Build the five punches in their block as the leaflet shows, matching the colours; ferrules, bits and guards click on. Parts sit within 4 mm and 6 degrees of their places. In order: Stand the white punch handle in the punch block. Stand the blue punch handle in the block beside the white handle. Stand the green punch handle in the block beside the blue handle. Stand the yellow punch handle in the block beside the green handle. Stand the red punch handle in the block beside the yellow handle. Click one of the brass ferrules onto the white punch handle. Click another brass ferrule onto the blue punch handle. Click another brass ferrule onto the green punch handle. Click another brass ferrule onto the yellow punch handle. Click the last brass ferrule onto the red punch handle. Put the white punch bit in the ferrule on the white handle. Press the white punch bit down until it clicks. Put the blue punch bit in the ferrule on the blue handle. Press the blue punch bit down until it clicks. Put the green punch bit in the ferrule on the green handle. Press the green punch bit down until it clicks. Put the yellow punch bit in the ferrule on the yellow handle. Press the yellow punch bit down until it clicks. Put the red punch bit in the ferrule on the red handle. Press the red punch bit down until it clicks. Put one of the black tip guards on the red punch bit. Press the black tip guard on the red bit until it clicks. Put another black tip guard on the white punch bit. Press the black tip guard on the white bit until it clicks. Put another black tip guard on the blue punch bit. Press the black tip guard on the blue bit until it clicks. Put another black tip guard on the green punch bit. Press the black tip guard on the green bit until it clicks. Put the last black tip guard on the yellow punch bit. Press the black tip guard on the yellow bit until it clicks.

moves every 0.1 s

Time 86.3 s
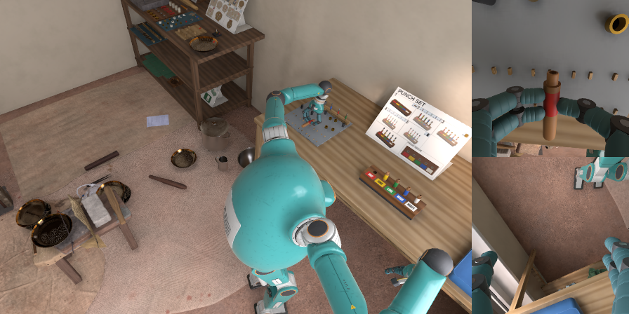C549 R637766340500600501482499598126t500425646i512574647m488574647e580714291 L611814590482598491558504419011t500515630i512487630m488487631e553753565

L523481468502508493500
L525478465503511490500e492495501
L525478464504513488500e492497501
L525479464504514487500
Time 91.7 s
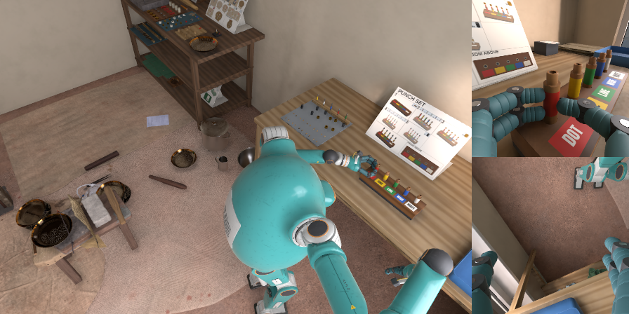C549 R637766340500600501482499598126t500425646i512574647m488574647e580714291 L677806499597514478478501403011t500515630i512487631m488487631e547809526

L500505500
L500506500
L500506500
hold
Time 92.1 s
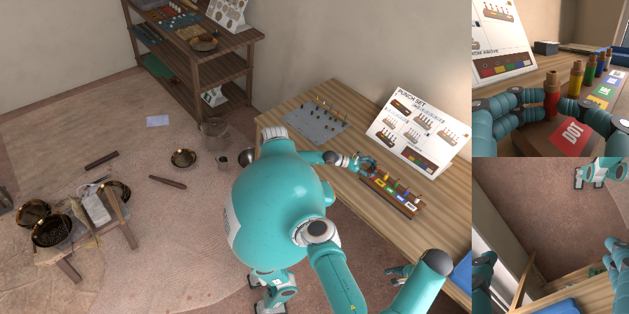C549 R637766340500600501482499598126t500425646i512574647m488574647e580714291 L677807499597513478478501403011t500515630i512487631m488487631e547810525

L500500500
hold
hold
hold
hold
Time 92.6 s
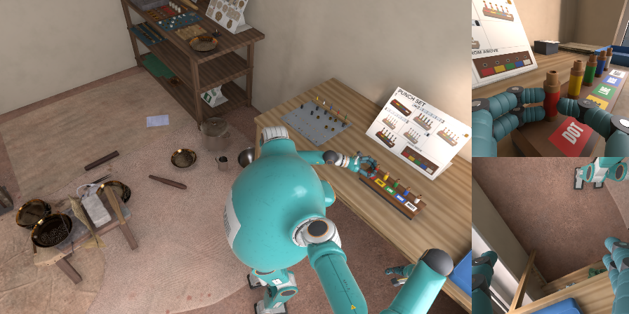C549 R637766340500600501482499598126t500425646i512574647m488574647e580714291 L677807499597514478478501403011t500515630i512487631m488487631e547810525

hold
Lt500492495i500504499m500508495
Lt500499499i500501500m500502499
Lt500501500i500499500m500499500
Lt500503500i500497500m500497500
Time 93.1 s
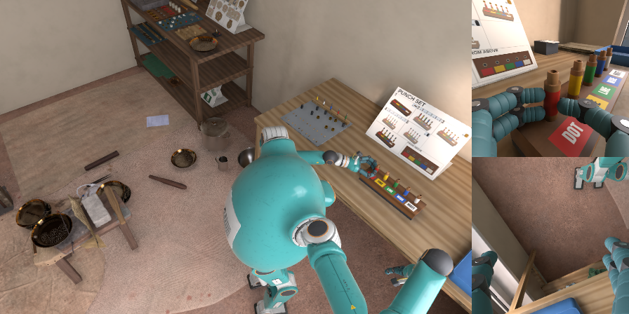C549 R637766340500600501482499598126t500425646i512574647m488574647e580714291 L677807499597514478478501403012t500516630i512486631m488487631e547810525

Lt500504500i500496500m500495500
Lt500505500i500495500m500494500
hold
hold
hold
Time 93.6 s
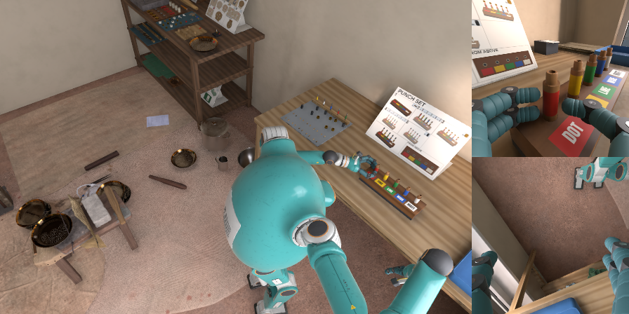C549 R637766340500600501482499598126t500425646i512574647m488574647e580714291 L677807499597514478478501403024t500521630i512481631m488480631e547810525

hold
L497498501t500499500
L489494502e490502496
L482490506501500502500e484501498
L478487513502500507500
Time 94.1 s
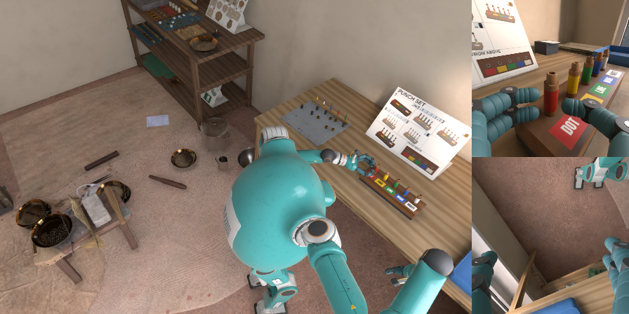C549 R638766340500600501482499598126t500425646i512574647m488574647e580714291 L672805501596515478478501403023t500520630i512481631m488480631e543811524

L479488520504501512500
L485491522505501515500
L489493522505501517500t500499500i500501500m500501500
L490494522506501517500
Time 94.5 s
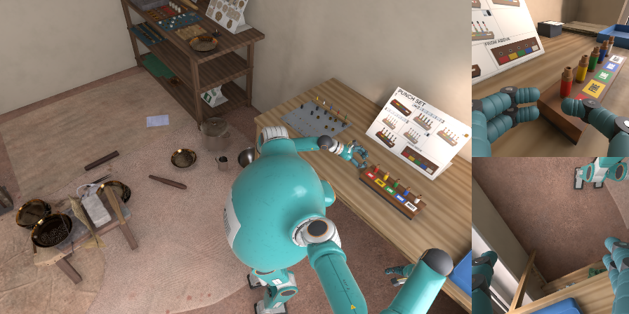C549 R637766340500600501482499598126t500425646i512574647m488574647e580714291 L665801510591537479476503403022t500520630i512481631m488480631e542802537

L490494523506501517500
L491494522506501517500
L491494522506501517500
L491495522506501517500
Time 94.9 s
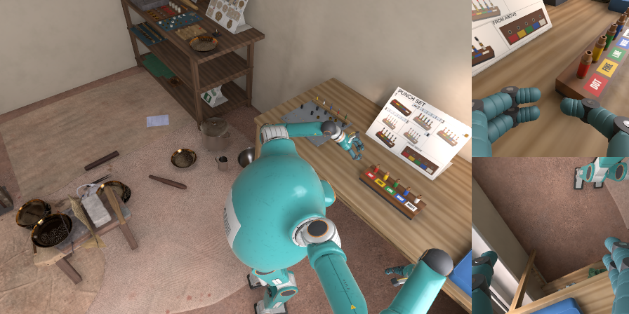C549 R637766340500600501482499598126t500425646i512574647m488574647e580714291 L660799520578560482473506404021t500519630i512482631m488481631e547789550

L491494522506501517500
L491494522505501517500
L490495522505501517500
L490496523506501517500e515475511
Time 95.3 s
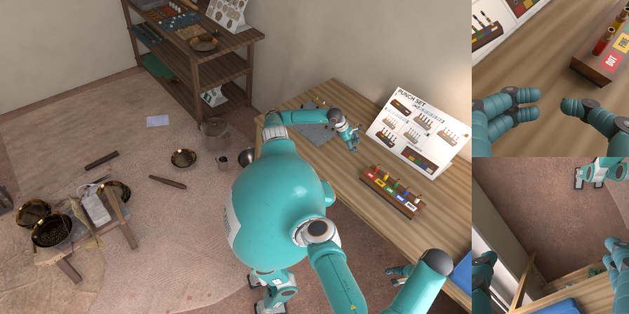C549 R637766340500600501482499598126t500425646i512574647m488574647e580714291 L655798530559579487470507405021t500519630i512482631m488481631e553775558

L490495524506501517500
L489495525506501516500
L487497529506501516500
L484500536506503515500
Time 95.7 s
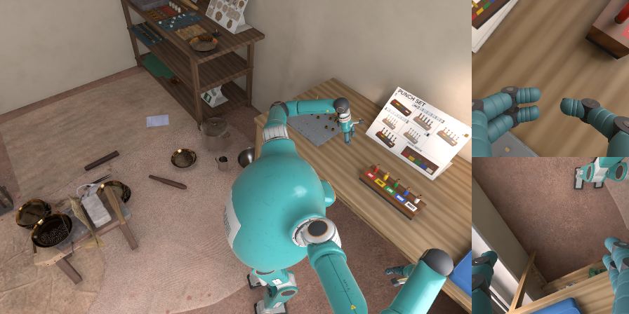C549 R638766340500600501482499598126t500425646i512574647m488574647e580714291 L650796542538592494466508406021t500519630i512482631m488481631e558764562

L481501542506504514500
L479502545506504512500e495484505
L478503545506504511500e494487504
L478504545506504511500e495487504
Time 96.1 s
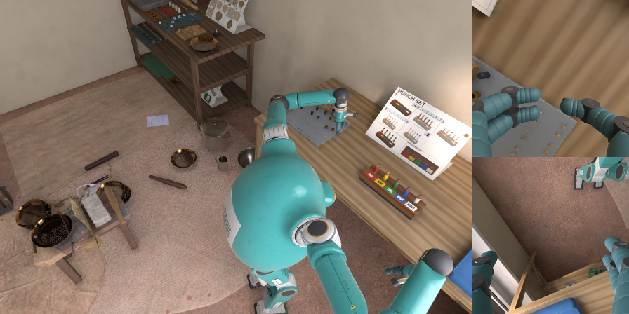C549 R637766340500600501482499598126t500425646i512574647m488574647e580714291 L642797559521598500459509409021t500519630i512482631m488481631e556757564

L480504543506504510500
L484503535505503509500
L487501527504502507500
L492502517503501504500
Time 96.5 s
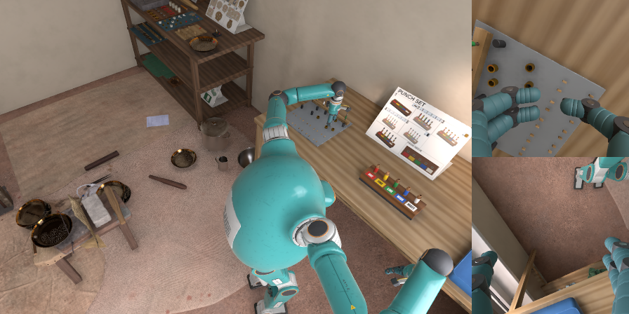C549 R637766340501600501482499598126t500425646i512574647m488574647e580714291 L634799576508599507453510412021t500519630i512482631m488481631e556752565

L496501510
L498500504501500501500
hold
hold
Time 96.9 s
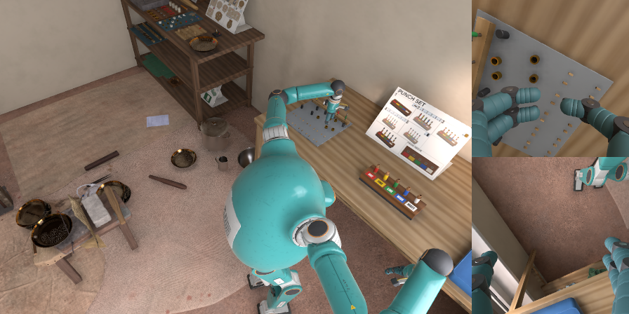C549 R637766340500600501482499598126t500425646i512574647m488574647e580714291 L632799580505599509452510413021t500519630i512482631m488481631e556751565

hold
B506498504
B519493512
B533487521
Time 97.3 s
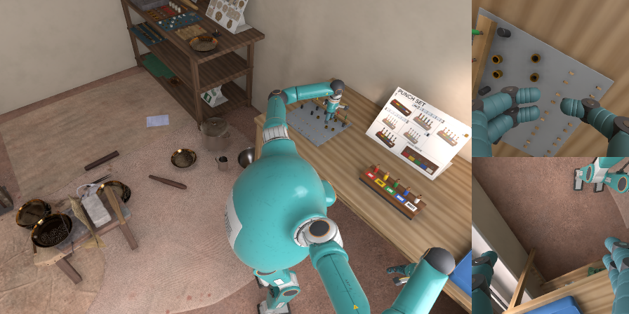C549 R641765341501600501480499598126t500425646i512574647m488574647e586714291 L632799581505599509454511412021t500519630i512482631m488481631e557751565

L506502499 B544483527
B550482530
B549482530
B542484526
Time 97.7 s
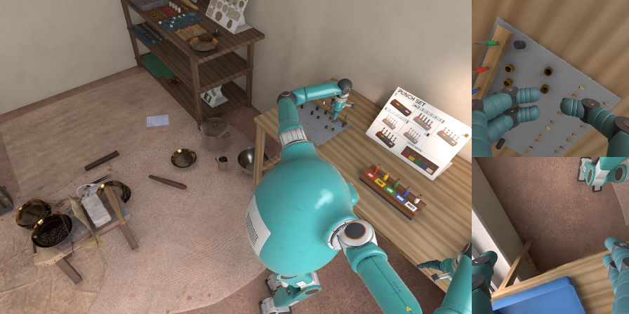C549 R672766346500600501472499596126t500425646i512574647m488574647e619714292 L641799584504599510462510408021t500519630i512482631m488481631e566751562

B530489519
B515494510
hold
hold
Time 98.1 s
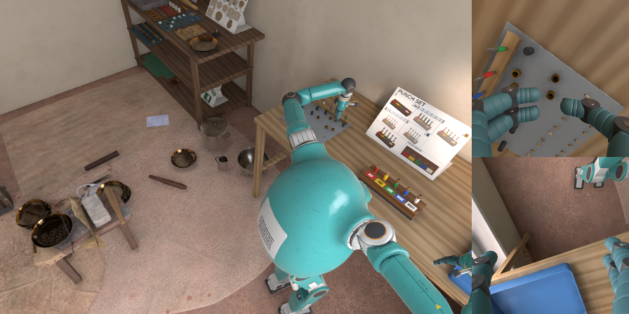C549 R685767349500600501468499595126t500425646i512574647m488574647e633714293 L645799586503599510465510407021t500519630i512482631m488481631e571751560

hold
hold
hold
hold
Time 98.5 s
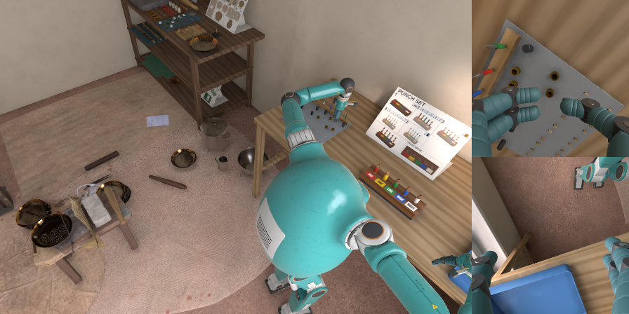C549 R683766349500600501468499595126t500425646i512574647m488574647e632714292 L644799585503599510465510407021t500519630i512482631m488481631e570751560

hold
L499510500
L500520500
L500528500
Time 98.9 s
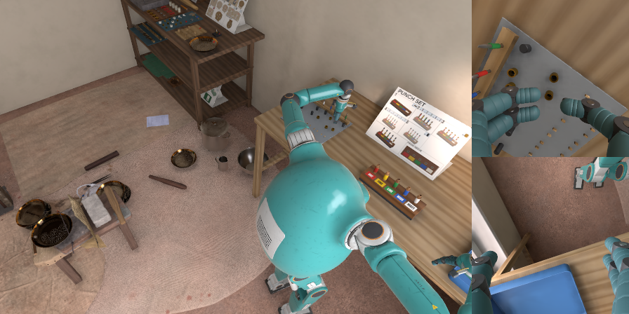C549 R683766348500600501468499595126t500425646i512574647m488574647e632714292 L644804585503599510465510407021t500519630i512482631m488481631e570753560

L500528500
L499522500
L499513499
L500505500
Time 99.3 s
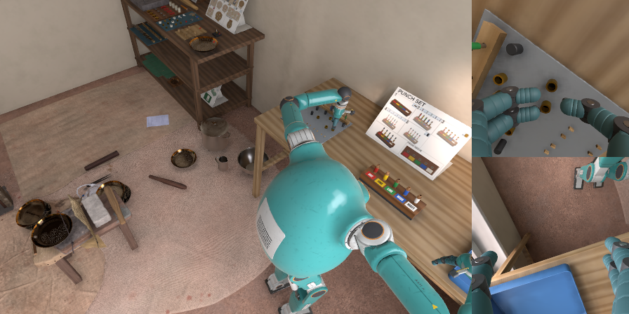C549 R683766349500600501468499595126t500425646i512574647m488574647e632714292 L643813585503599510465510407021t500519630i512482631m488481631e569757559

hold
hold
hold
L500504500
L501509500
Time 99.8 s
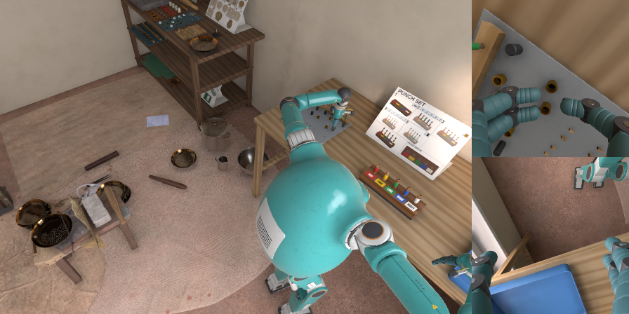C549 R683766348500600501468499595126t500425646i512574647m488574647e632714292 L644814585503599510465510407021t500519630i512482631m488481631e569757559

L501514500499500500500
L501517501
L501517501
L501514500
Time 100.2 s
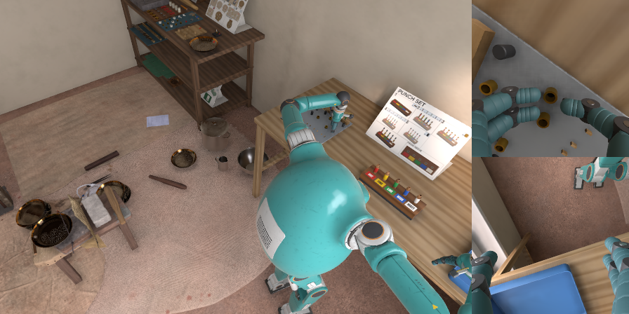C549 R683766349500600501468499595126t500425646i512574647m488574647e633714292 L644820586503600509465509407021t500519630i512482631m488481631e570760558

L500510500
L499506500
L500503500500499500500
L500501500
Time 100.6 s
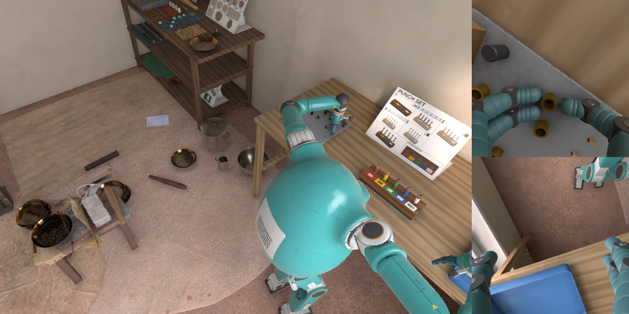C549 R683766349500600501468499595126t500425646i512574647m488574647e632714292 L644824585503600509465510407021t500519630i512482631m488481631e571762558

hold
Lt500496500i500505500m500505500
hold
Lt500496500i500506500m500506500
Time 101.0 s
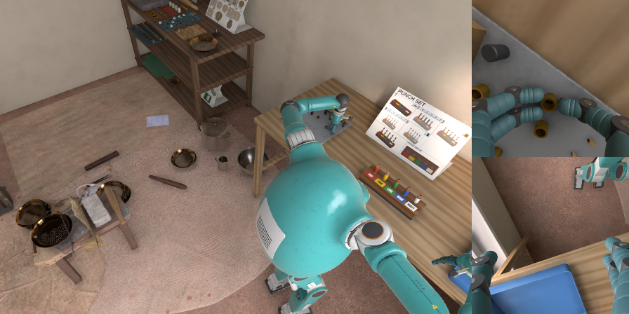C549 R683766348500600501468499595126t500425646i512574647m488574647e632714292 L644824585503600509466510406015t500517630i512485631m488484631e571762558

Lt500497500i500506500m500506500
Lt500497500i500506500m500506500
Lt500502499i500501499m500506499
Lt500498498i500503498m500502498
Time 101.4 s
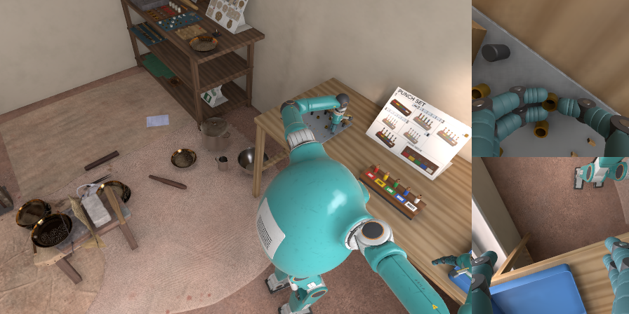C549 R683766348500600501468499595126t500425646i512574647m488574647e632714292 L644824586503600509466510406009t500516630i512489632m488490632e571762558

Lt500493495i500506496m500504496
Lt500490495i500507496m500505497
Lm500505497
L500499500t500491495i500508496m500506497
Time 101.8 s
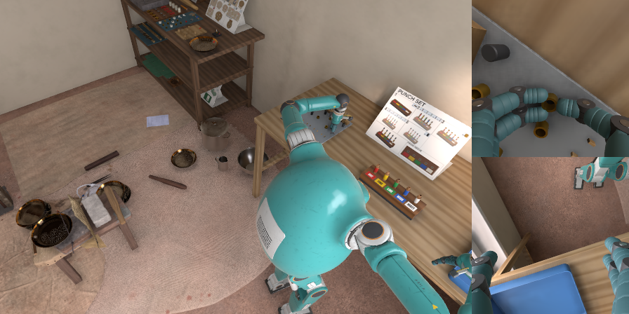C549 R683766349500600501468499595126t500425646i512574647m488574647e633714292 L644824585503600509466509406008t500515629i512489631m488490630e571762558

L500496500t500491495m500507496e500502499
L500492500i500509496
L500488500
L500484500
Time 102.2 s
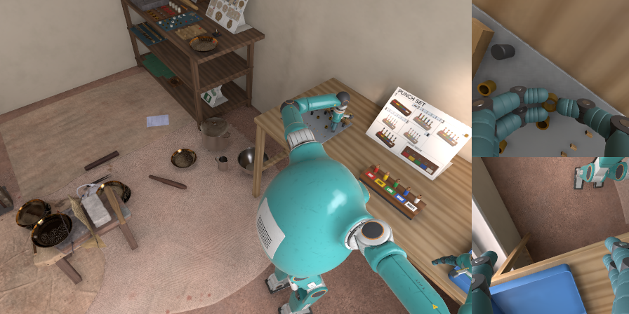C549 R683766349500600501468499595126t500425646i512574647m488574647e632714292 L644821585503600509466510407008t500515629i512489631m488490630e570761558

L500482500t500490494i500509495
L500484500m500508496
L501491500
hold
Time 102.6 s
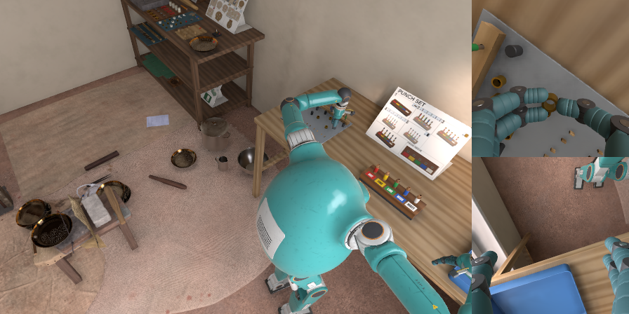C549 R683766348500600501468499595126t500425646i512574647m488574647e632714292 L644814586504600509466510407008t500515629i512489631m488490631e570758559

Lt500489494
Li500510494m500508495
L500499498t500489493
L504495492t500488493m500509495
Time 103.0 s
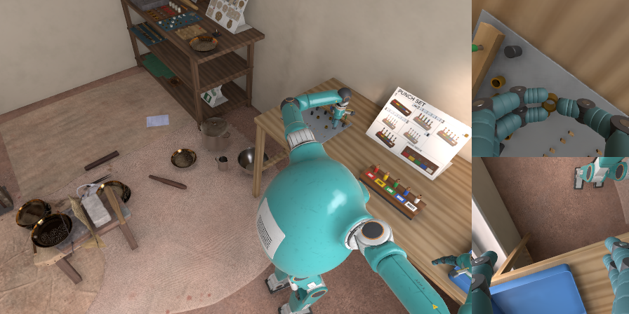C549 R683766349500600501468499595126t500425646i512574647m488574647e632714292 L644814585503600509466509406008t500515629i512489631m488490631e570758559

L509491483i500511494
L514487472499500500500
L519484464497500501500i500511493
L522482459496500501500e522506498
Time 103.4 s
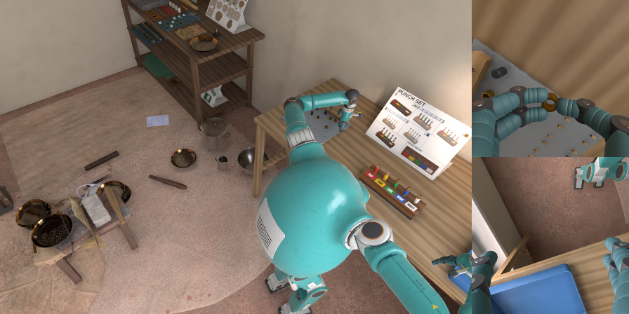C549 R683766348500600501468499595126t500425646i512574647m488574647e632714292 L651808572503600507466507406008t500514629i512489631m488490631e574758559

L523482457496500501500e524501499
L523483456495501501500e525489501
L523482456495500501500e527485500
L523482456495500501500e529486499
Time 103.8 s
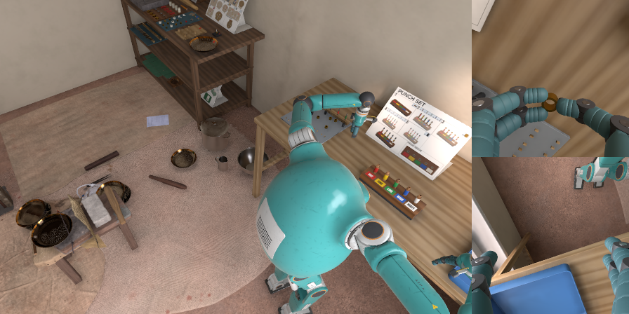C549 R683766349500600501468499595126t500425646i512574647m488574647e632714292 L660801554501600501465502406008t500514629i512489631m488490631e585755559

L523483455494500502500e530487497
L524483455494500502500e532488495
L525481456495500501500e532486493
L523486455495500501500e532487491
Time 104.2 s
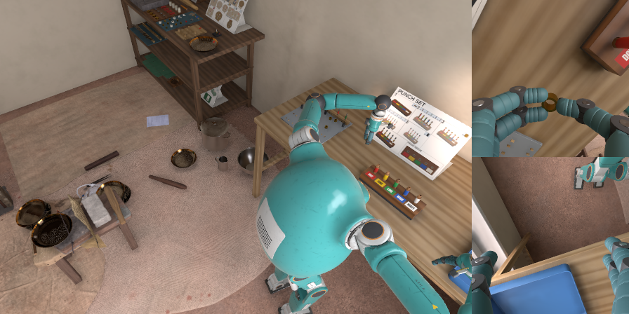C549 R683766349500600501468499595126t500425646i512574647m488574647e633714292 L671792531498600493465493407008t500514629i512489631m488490631e600749556

L523486456495500501500e532489489
L524490455495500501500e535497485
L525495453495500501500e535498483
L525497453495500501500e534495482
